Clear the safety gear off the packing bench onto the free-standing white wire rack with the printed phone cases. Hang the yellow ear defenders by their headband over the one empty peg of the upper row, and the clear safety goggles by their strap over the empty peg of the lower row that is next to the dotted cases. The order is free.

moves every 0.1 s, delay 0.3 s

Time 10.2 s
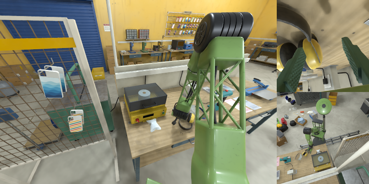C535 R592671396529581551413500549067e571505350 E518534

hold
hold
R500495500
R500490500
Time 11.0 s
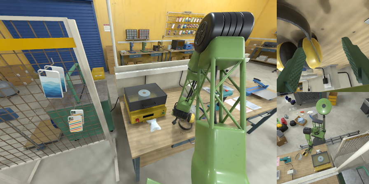C535 R593668396529581551413500549067e571503346 E518534

R517485507
R522493509500502501500
R525502511
R524507510500502500500
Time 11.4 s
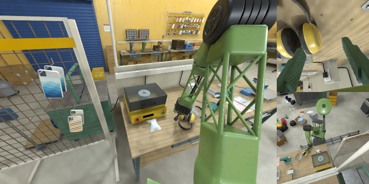C535 R596658398530581551413500550067e572495336 E518534

R518512509
R512517508
R507520506
R504521505
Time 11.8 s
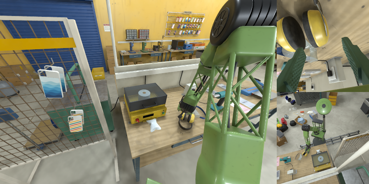C535 R606661402530581550415500552067e579498339 E518534

R502518504
R502514503
R502510502
R501506502
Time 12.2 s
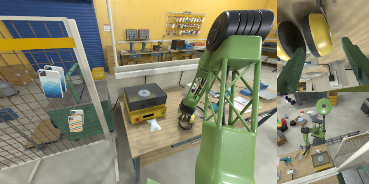C535 R608669404531581550415500552067e582505347 E518534

R500502501
hold
hold
hold
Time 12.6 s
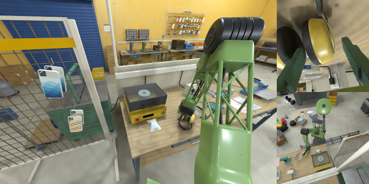C535 R608672405531581550415500552067e583508350 E518534

R500500500500500500460
R500500500500500500460
R500500500500500500460
R500500500500500500460
R500500500500500500460
R500500500500500500490
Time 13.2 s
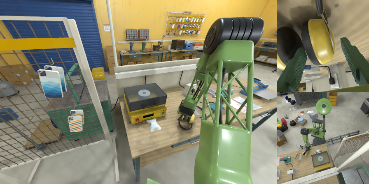C535 R608672405531581550415500552051e583508350 E518534

R500500500500500500490
R500500500500500500490
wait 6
R500497500
R500494500
R499486498
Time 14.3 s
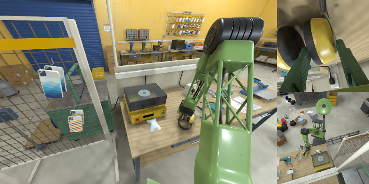C535 R608672405531581550415500552046e583508350 E518534

R498479497
R497469495500501500500
R497463494
R497462491501502500500
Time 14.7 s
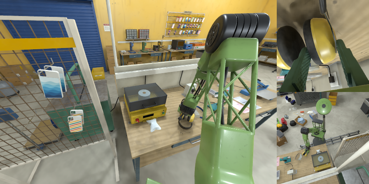C535 R608667404530581550415500552046e582503345 E518534

R497466491502504501500
R498474491503506502500
R499479492504508502500
R500485493504509503500
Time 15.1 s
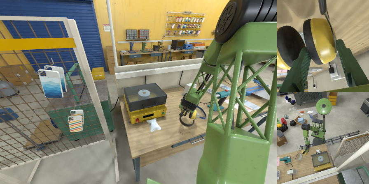C535 R607653402531581550416499554046e578495333 E518534

R500488493504509503500
R501489492505509503500
R500489492505509503500
R501489492505510503500
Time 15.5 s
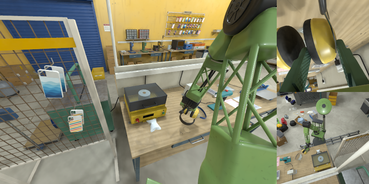C535 R606645398534579551425491565046e574488322 E518534

R501489493505510503500
R501489493505509503500
R500490493505509503500
R501490492505510503500
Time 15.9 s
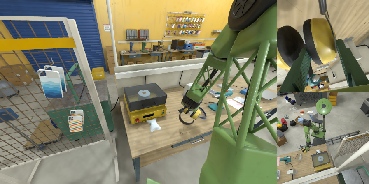C535 R607640395538577552435482574046e572485317 E518534

R501489492506510503500
R501489492506509504500
R501489492506509504500
R501489493505509503500
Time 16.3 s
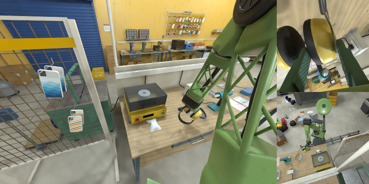C535 R607636391541575552447473580046e571483313 E518534

R500489493505509503500
R500489492506509503500
R501489492506509503500
R501489492506509503500
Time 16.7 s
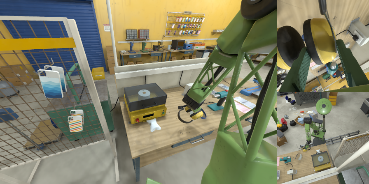C535 R607631388544573553460463584046e569480307 E518534

R501489493506509503500
R501489492506509504500
R501489492506509504500
R501489492506509503500
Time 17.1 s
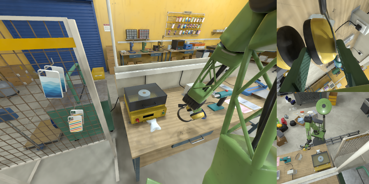C535 R608627385548570553474454585046e567478302 E518534

R500489493507509503500
R500490493507509503500
R501489493506508503500
R501489493506508503500
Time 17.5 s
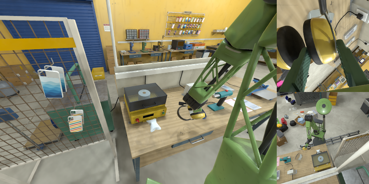C535 R608622382551568553488445582046e565476297 E518534

R501488493507508504500
R501488495508508504500
R501488495507508503500
R501488495507508503500
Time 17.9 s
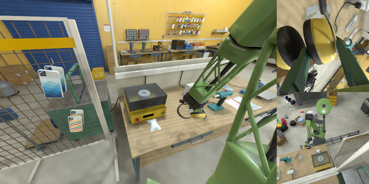C535 R608618379554565553501436577046e564474291 E518534

R501487496507508503500
R501487496508508503500
R501487496508508504500
R501487495508508504500
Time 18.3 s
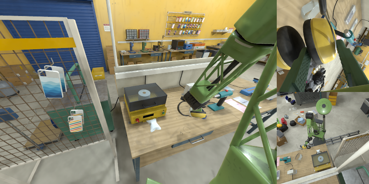C535 R609613377557562553513429569046e562473286 E518534

R501487495508508503500
R501488495507508503500
R501488494507508504500
R501488494508507504500
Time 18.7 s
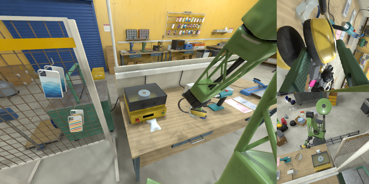C535 R609607375560559554524422558046e561472281 E518534

R501489495508507503500
R501493497
hold
hold
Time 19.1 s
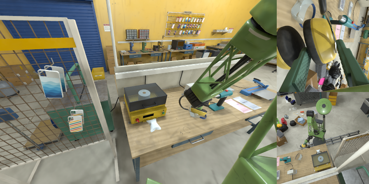C535 R610602373563556553534418546046e560470276 E518534

hold
R500495497504503502500
R501490494508506504500
R501487492509508505500
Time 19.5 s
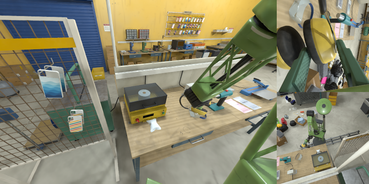C535 R610602372564556553535418545046e560470275 E518534

R501488493508508504500
R500489494508507504500
R500489493508507504500
R501489493508507504500
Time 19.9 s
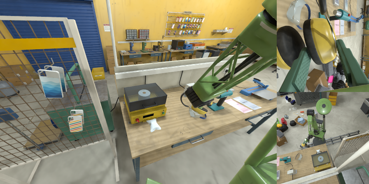C535 R610597370566554553544416531046e559469269 E518534

R501489493508507503500
R500489492508507504500
R500489492508507504500
R501489492508508504500
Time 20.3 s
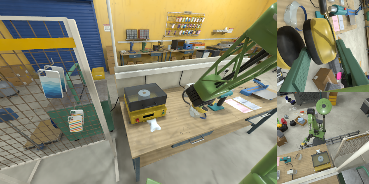C535 R610593367568551552551416516046e558469264 E518534

R501490492508507504500
R500490492509507504500
R500490492509507504500
R500490492508507504500
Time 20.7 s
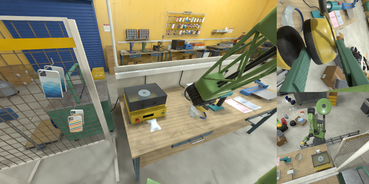C535 R610589363570550551557418500046e557468258 E518534

R501490491508507504500
R500490491508507504500
R500491491508507504500
R500491491509507503500
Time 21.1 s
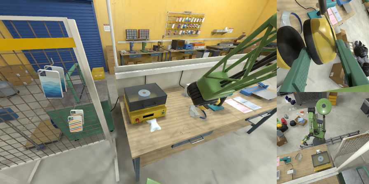C535 R611584360573548549561423484046e556467253 E518534

R500491491509507503500
R500491491508507504500
R501491490508507504500
R501491490509506504500
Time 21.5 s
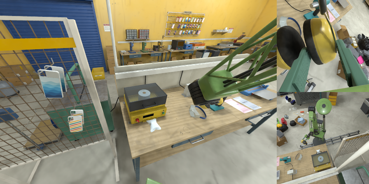C535 R611581356575546547563429468046e555467247 E518534

R500492490509506504500
R500491489509507504500
R500493491508507504500
R500494492506506503500
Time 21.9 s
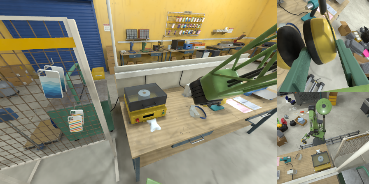C535 R611577352577545546563438454046e555467241 E518534

R500496495504503502500
hold
hold
hold
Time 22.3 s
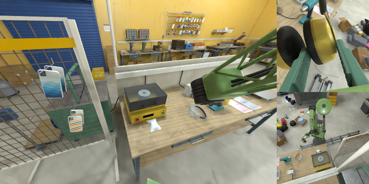C535 R611575348578544543562445444046e554467237 E518534

B499502503
B498504510
B496506518
B494507526
B493510533
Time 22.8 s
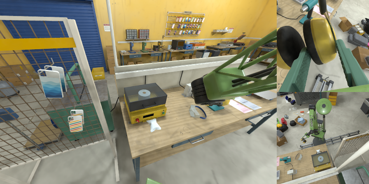C535 R611575348578545544562446444046e554467237 E518534

B492513540
B490516546
B489519552
B489522558
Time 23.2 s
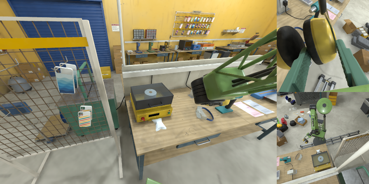C535 R611575348578544544562446444046e553467237 E518534

B488525564
B488528569
B489531573
B490534577
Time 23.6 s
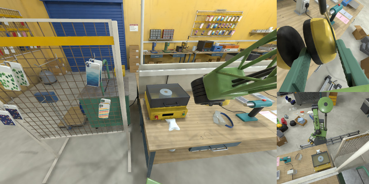C535 R611575348578544543562445444046e552467237 E518534

B491537580
B493539582
B495541584
B497542585
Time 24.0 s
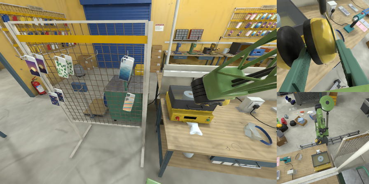C535 R611575348578544543562445444046e552467238 E518534

B500542586
B503542586
B506541585
B508539583
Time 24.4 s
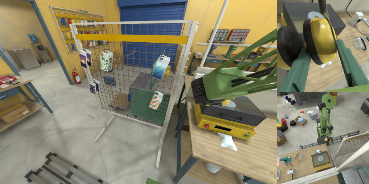C535 R611575348578544543562445444046e552467238 E518534

B510537581
B512535578
B513533575
B513529571
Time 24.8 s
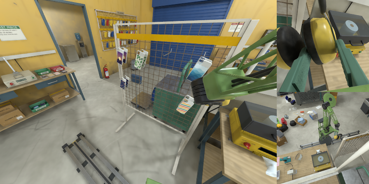C535 R611575348578544543562445444046e552467239 E518534

B514525566
B514522561
B513520555
B512517549
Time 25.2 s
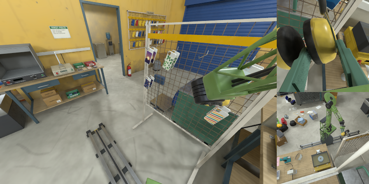C535 R611575348578544543562445444046e553467238 E518534

B511513543
B509510536
B507508529
B506506521
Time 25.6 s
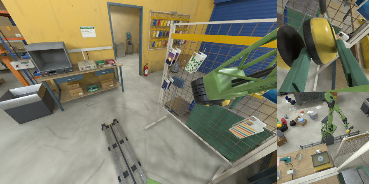C535 R611575348578544543562445444046e554467238 E518534

B504504514
hold
hold
hold
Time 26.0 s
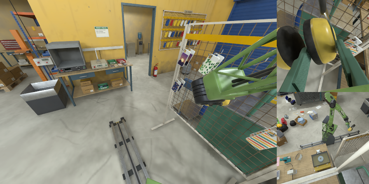C535 R611575348578544543562445444046e554467237 E518534

hold
R504499503502501501500
R509499506504503502500
R516498510506505504500
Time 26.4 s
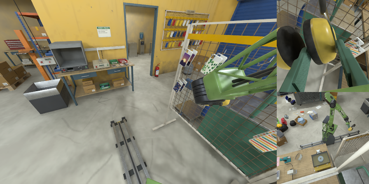C535 R611575348578544544562446444046e554467237 E518534

R522495512509507506500
R528491513512509507500
R531488513514509506500
R533485511514509506500
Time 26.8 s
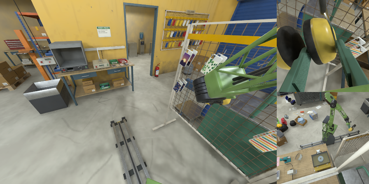C535 R616574351578545542561452437046e555467241 E518534

R534483507515510506500
R534481505515510506500
R535481504515509505500
R535481503514508504500
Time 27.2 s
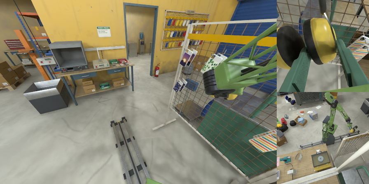C535 R629569356580545540556472422046e555467245 E518534

R535483504512507504500
R534487506509505503500
R533492508506504501500
R531496510
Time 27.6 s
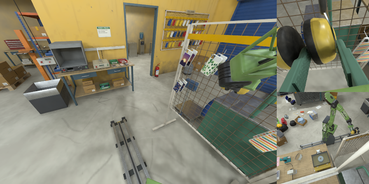C535 R644562358581543539546493411046e557467247 E518534

R530499513
R528500512
R526502511
R520507508
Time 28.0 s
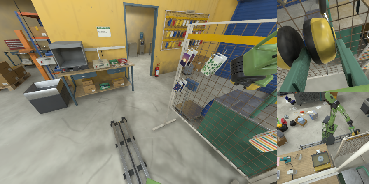C535 R658559362582543538542500409046e561468254 E518534

R514511506
R507513504
R504514502
R502513501
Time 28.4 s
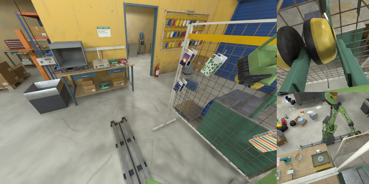C535 R668561366582542538542500409046e567469262 E518534

R501511500
R500507500
R500504500
hold
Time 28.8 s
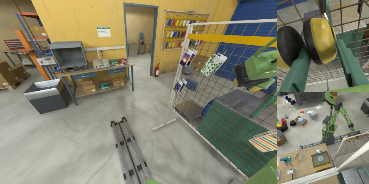C535 R670567367582542538542500409046e569469266 E518534

hold
hold
R500500499
R500502499501500500500
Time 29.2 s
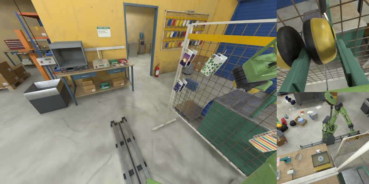C535 R670569367582542538542500409046e570470267 E518534

R500504499
R500505499
R500505499
R500504499500500500520
hold
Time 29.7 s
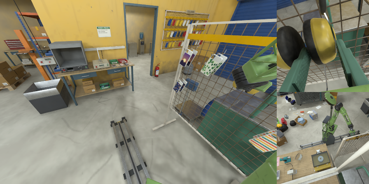C535 R670571366582542538542501409046e570470267 E518534

hold
hold
hold
hold
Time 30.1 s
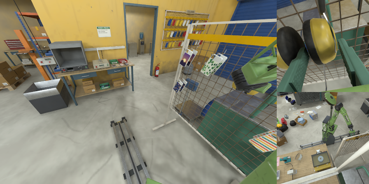C535 R670571366582542538542501409066e571470268 E518534

hold
R499500499
R496499498
R492498497
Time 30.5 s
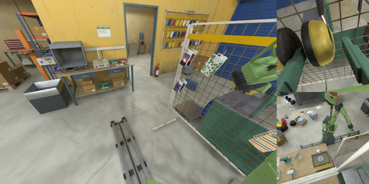C535 R670572366582542538542501409066e571470268 E518534

R488497495
R483496491
R477496488
R472500486500501502500
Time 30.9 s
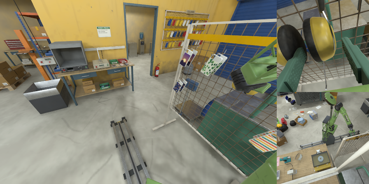C535 R667571365582542538542501409066e569469265 E518534

R471504484500502505512
R469510481501503508500
R469515479501504510500
R469522478502506513500
